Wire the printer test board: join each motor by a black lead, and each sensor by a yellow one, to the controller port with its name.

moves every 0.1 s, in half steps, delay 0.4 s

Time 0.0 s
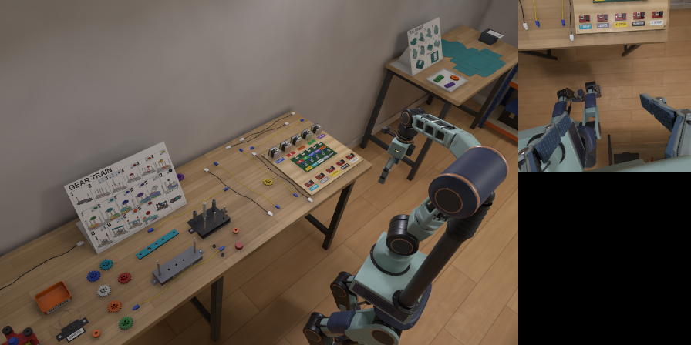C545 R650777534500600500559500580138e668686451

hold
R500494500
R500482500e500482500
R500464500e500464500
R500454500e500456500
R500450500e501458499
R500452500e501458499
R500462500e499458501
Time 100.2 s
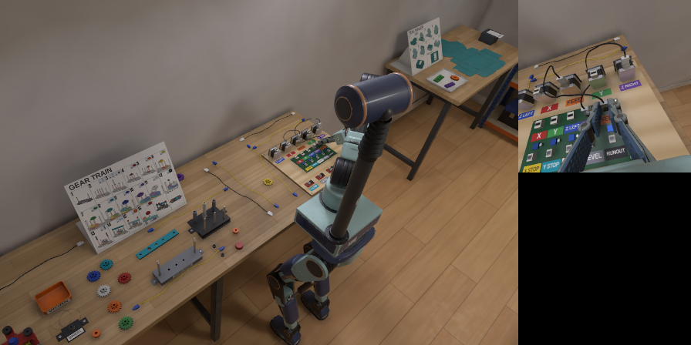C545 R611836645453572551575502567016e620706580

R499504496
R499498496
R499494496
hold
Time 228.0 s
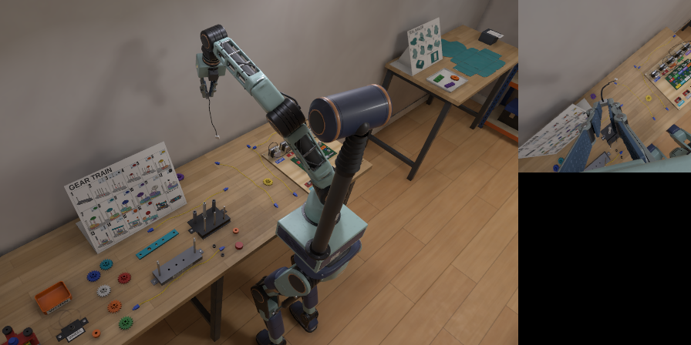C545 R465720571491594533596499528016e528682487

hold
hold
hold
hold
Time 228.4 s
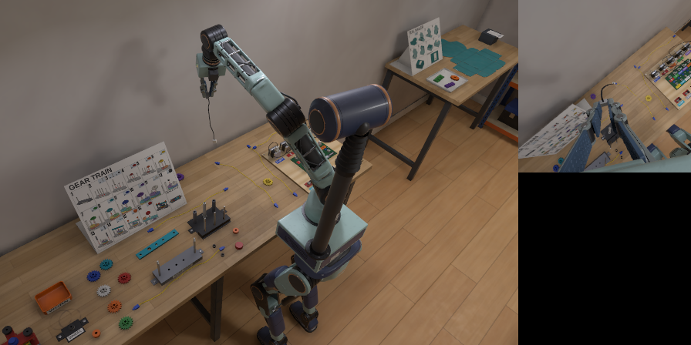C545 R465720571491594533596499528016e528682487

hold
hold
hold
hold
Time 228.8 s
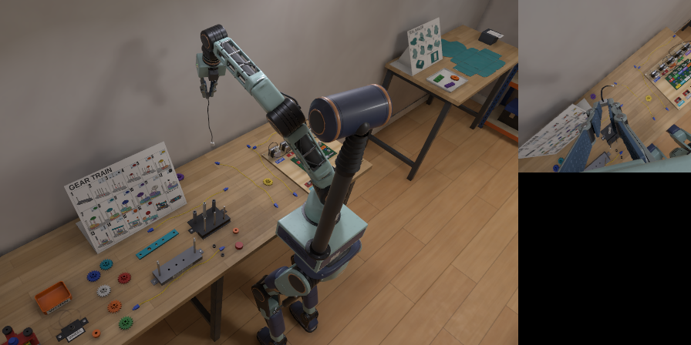C545 R465720571491594533596499528016e528682487

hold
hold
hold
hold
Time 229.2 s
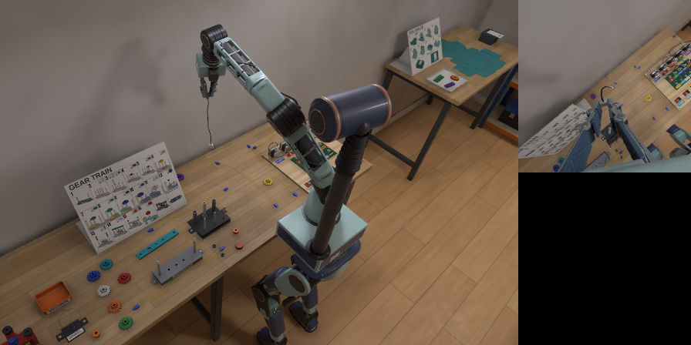C545 R465720571491594533596499528016e528682487

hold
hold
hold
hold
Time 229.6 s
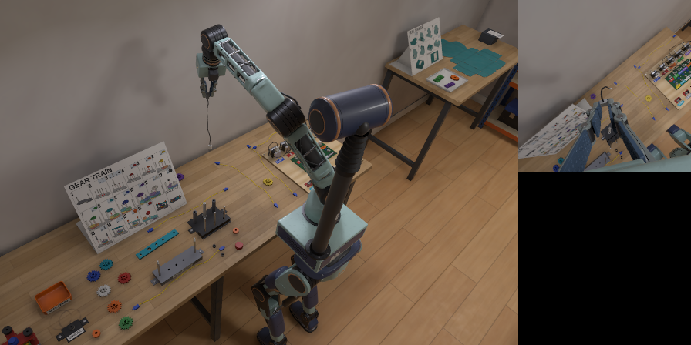C545 R465720571491594533596499528016e528682487

R504500502
R508500503
R515500508500498500500
R523504514497496500500
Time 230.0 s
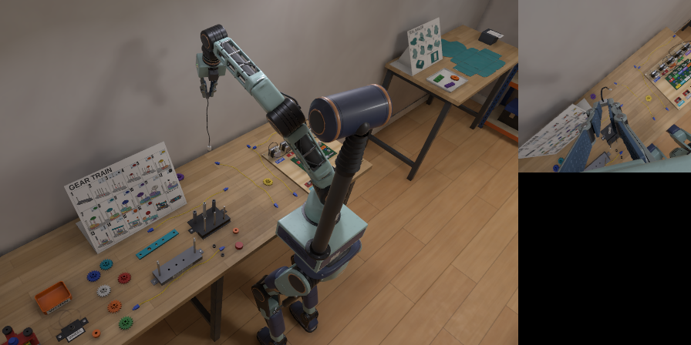C545 R465720571491594533596499528016e528682487

R534510520493494498500
R544516525492494497500
R555522526492494497500
R565528525492494497500
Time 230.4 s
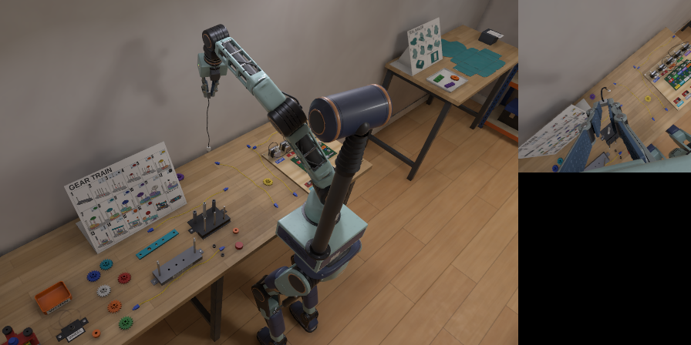C545 R467720572491594533596499528016e530681487

R576534528492492497500
R582540529492490497500e533482510
R585552529490490495500
R581562527489490494500
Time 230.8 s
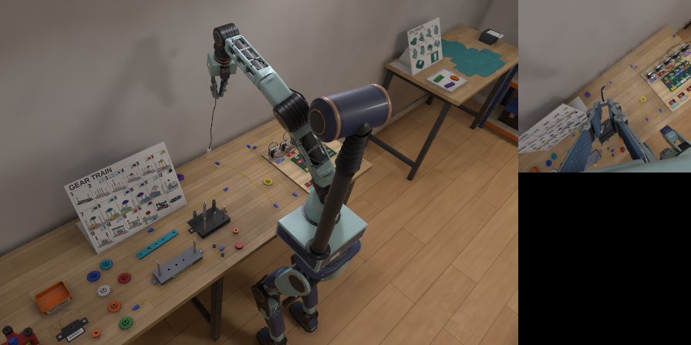C545 R476723577491596527595500533016e534678490

R576572526489490494500
R572578524489492494500
R565582519493492495500
R560586516497490497500
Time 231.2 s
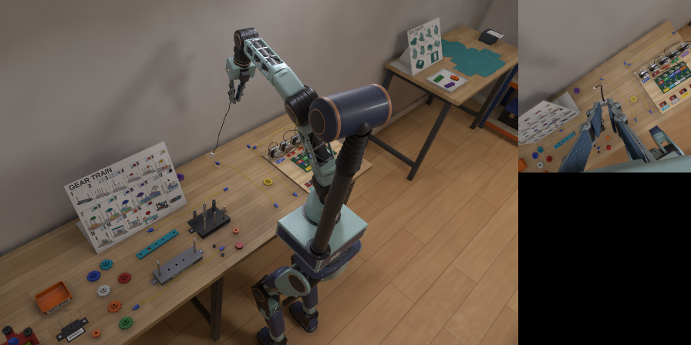C545 R494732583492598520592500539016e542675493

R558588518500490500500e504500513
R558590520503492500500
R558590526505492503500
R558588529510490505500
